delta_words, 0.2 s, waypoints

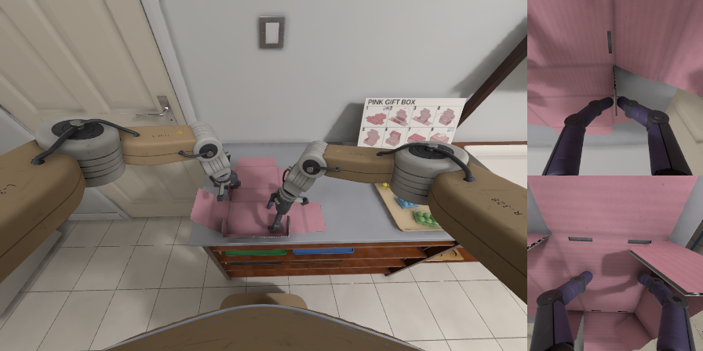R 23 586 312, -34 94 -1, 2 0 -100, 67, tips 0 -42 146, 0 41 147. L -135 552 422, -1 94 34, -100 0 -2, 4, tips 0 10 146, 0 -10 147. Base. Head 0 49. Camera 605, 0 75 66, 100 0 0

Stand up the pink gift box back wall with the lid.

R left 1 down 11 near 4 tipaway 0 open 13t500497501i500510502 L up 4 near 6 tipaway 0 close 4t500493498i500510497 B500501500 E501500
